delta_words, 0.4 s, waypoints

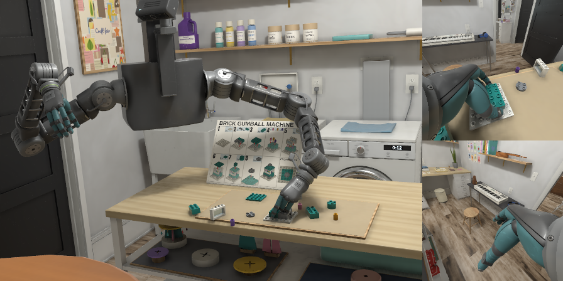R -457 252 1486, 42 91 3, 6 0 -100, 96, tips 15 -12 123, 21 106 124, 4 106 125, -13 107 122. L 191 612 1583, -46 86 23, 44 0 90, 39, tips 16 -11 124, 15 -84 126, 6 -45 63, -10 -43 56. Base. Camera 645, -1 21 98, 100 7 0

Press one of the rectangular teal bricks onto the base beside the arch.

R right 0 L down 2 away 1 tipaway 0 open 7t500505500i500495500m500500500r500500500 B500500500
